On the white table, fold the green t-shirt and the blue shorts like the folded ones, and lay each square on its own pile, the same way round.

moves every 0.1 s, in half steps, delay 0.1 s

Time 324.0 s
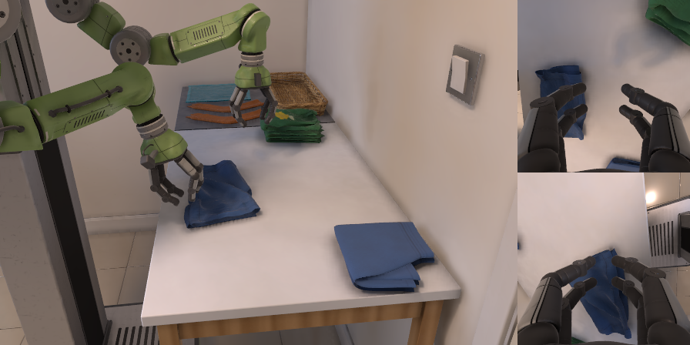C527 R457619458529596499406529516023t518481647i518520646m482520647r482481646e392560399 L492605537500600500594500535050t519533647i518467647m482467647r482533647e416555532

R507488550503522515500 L470494559
R508488555503522515500t500498500i500502500m500502500r500498500 L470494559
R509490557503522515500 L468496557
R509492557504522517500t500498500i500502500m500502500r500498500 L468496557
R509492557506522516500 L470496556
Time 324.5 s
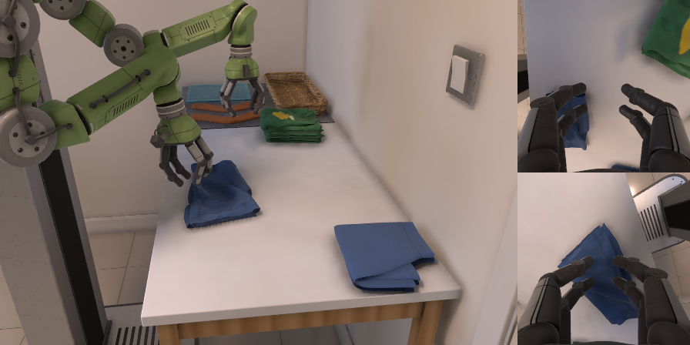C527 R459616471517599498407516534027t518478647i518522647m482522647r482479647e403566412 L485604552500600499594500535050t519533647i518467647m482467647r482533647e411554532

R509492557506522516500t500498500i500502500m500502500r500498500 L469496554
R506496556504520517500 L470496552
R506498552503522515500t500498500i500502500r500498500 L470498549
R504498550503524508500m500501500 L469498547
R502498547502524503500t500498500i500502500m500502500r500498500 L471498546
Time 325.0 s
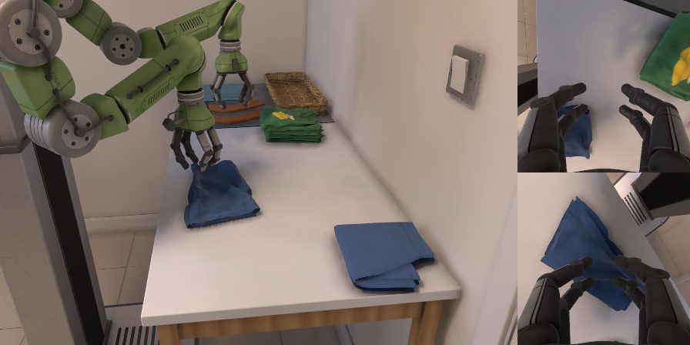C527 R461615486501600499415502553032t518476647i518524647m482524647r482476647e415569427 L477603567500600500594500535050t519533647i518467647m482467647r482533647e409553532

R501500545503526501500 L471498543
R501500545502526499500i500502500m500502500r500498500 L472498541
R501502545500524500500t500499500i500501500 L473498539
R501502545500524500500t500498500i500502500m500502500r500498500 L476498536
R501502545503524501500i500501500 L476498533
